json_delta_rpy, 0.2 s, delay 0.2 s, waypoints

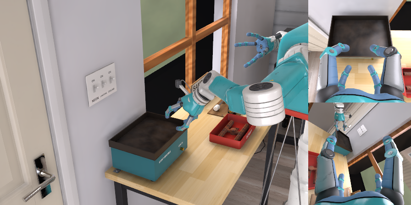R 340 -11 349, 34 94 -7, 94 -33 9, 126, tips 0 -73 123, 72 0 123, 0 72 123, -72 0 123. L 342 469 214, 65 14 -75, 66 -59 46, 67, tips 0 40 123, 40 0 123, 0 -40 123, -40 0 123. Base. Camera -396 1367 824, 62 -66 -42, -74 -67 -4

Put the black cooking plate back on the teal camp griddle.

{"right": {"position": {"x": 0.4, "y": 0.1, "z": 0.0}}, "left": {"position": {"x": -8.1, "y": 0.4, "z": 36.3}, "rotation": {"roll": 0.8, "pitch": -3.4, "yaw": -0.4}, "grip": 0.55, "thumb": {"thumb_x": 0.0, "thumb_y": 0.7, "thumb_z": -0.1}, "index": {"index_x": 1.9, "index_y": 0.0, "index_z": -0.2}, "middle": {"middle_x": 0.0, "middle_y": -1.9, "middle_z": -0.2}, "ring": {"ring_x": -2.4, "ring_y": 0.0, "ring_z": -0.1}}, "base": {"forward": 0.6, "left": 0.0, "turn_left": 0.0}}
